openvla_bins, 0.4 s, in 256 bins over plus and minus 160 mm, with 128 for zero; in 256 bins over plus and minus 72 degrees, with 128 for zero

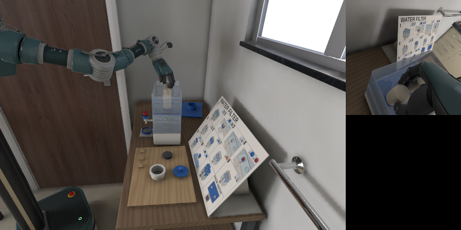R -28 -163 1035, 5 78 63, 58 49 -66, 34, tips 13 22 124, 24 71 125, 6 71 125, -9 40 59, -21 40 53. Base. Camera 628, 0 -87 -49

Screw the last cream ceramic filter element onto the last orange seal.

129 128 128 128 82 103 102 125 116 130 129 134 128 128 133 129 128 128 129 128 128 129 128 128 128
